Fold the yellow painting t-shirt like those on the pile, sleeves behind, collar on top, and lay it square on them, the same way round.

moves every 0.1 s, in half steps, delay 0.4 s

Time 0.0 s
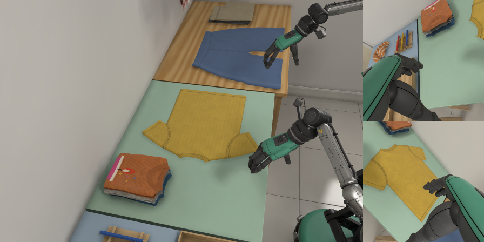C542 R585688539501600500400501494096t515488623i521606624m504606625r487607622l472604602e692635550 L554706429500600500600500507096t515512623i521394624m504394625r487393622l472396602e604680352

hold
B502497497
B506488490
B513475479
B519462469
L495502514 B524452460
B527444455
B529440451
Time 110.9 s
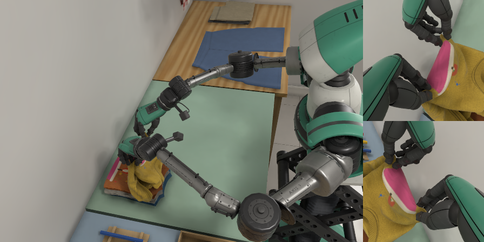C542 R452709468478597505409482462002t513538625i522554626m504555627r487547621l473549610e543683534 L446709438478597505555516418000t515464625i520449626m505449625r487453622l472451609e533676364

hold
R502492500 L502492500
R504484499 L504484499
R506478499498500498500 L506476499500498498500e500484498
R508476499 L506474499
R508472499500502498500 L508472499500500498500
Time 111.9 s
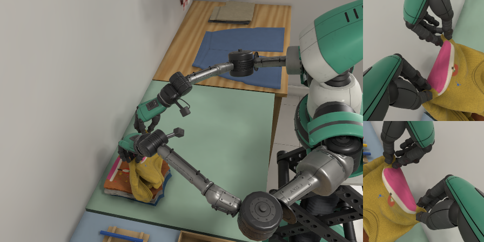C542 R454704468479598505409482463002t513538625i522554626m504555627r487547621l473549610e543681534 L447704438479598505556516418000t515464625i520449626m505449625r487453622l472451609e533674363

R519468494499500496500 L520466496
R521470494 L522468496499500496500
R523470494499500496500 L523470494499500496500
R528470495499500496500 L527472493499500496500
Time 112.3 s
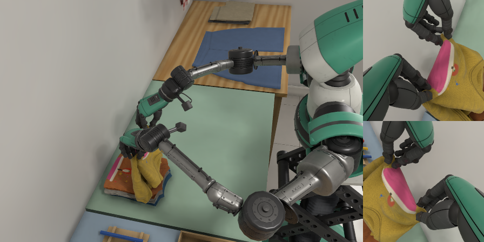C542 R457697467481598504408484463002t513538625i522554626m504555627r487547621l473549610e542678534 L450697437481598505556515418000t515464625i520449626m505449625r487453622l472451609e533672362

R533472492499500496500e501484508 L531474492499500496500
R537476491499500496500 L537476491499500496500
R541478490499500494500 L541476490499500494500
R543482490499500494500 L545480490499500494500
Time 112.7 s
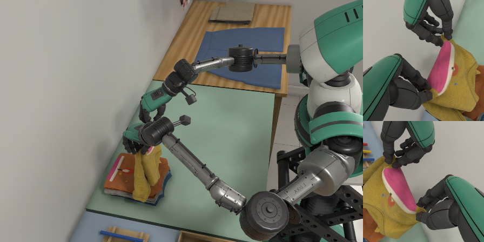C542 R461691466483599504408486463002t513538625i522554626m504555627r487547621l473549610e542676535 L454692436483599504556513418000t515464625i520449626m505449625r487453622l472451609e535670360

R545484492499500494500 L545484490499500494500
R545492492499500494500 L545492490497500494500
R545500490499500494500 L545500490497500494500
R544510488499500494500 L545510490499502494500
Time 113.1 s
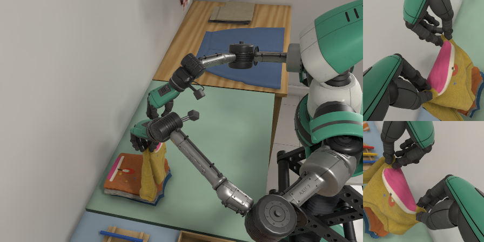C542 R470687463487599503408489463002t513538625i522554626m504555627r487547621l473549610e543674536 L464687434487599504557511418000t515464625i520449626m505449625r487453622l472451609e538668357

R543516490499500494500 L543518490499502494500e524498477
R537520491499500494500 L537522491499500494500e523498480
R527524493499500494500 L527522493499500494500
R515524495 L516524497
